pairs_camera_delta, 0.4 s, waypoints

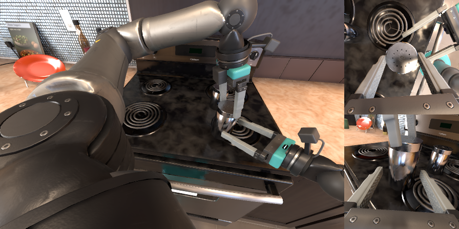R 196 44 418, -60 -39 69, 79 -41 46, 80. L 172 -27 398, 26 68 69, 21 66 -72, 67. Camera 1325, 0 -74 -67

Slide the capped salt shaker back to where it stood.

R: position x=+42 y=+22 z=-53 rotation rx=+0.1 ry=-0.1 rz=-0.1 | L: position x=-40 y=-62 z=+72 rotation rx=-0.2 ry=-19.2 rz=-17.5 grip=-13
